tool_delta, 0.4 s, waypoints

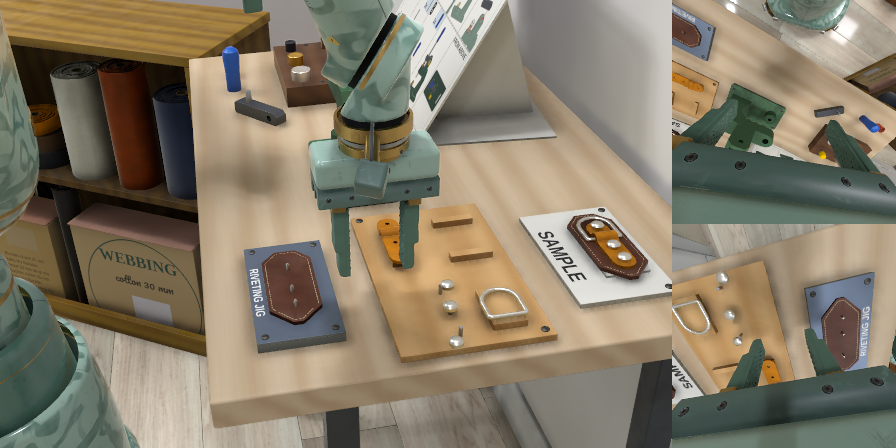R 20 448 667, 0 100 0, -99 0 -17, 51. L -128 265 964, 0 100 0, -42 0 91, 110. Camera 499, -2 52 85, 100 4 0

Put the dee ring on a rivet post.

R548393504500501500500 L500500500
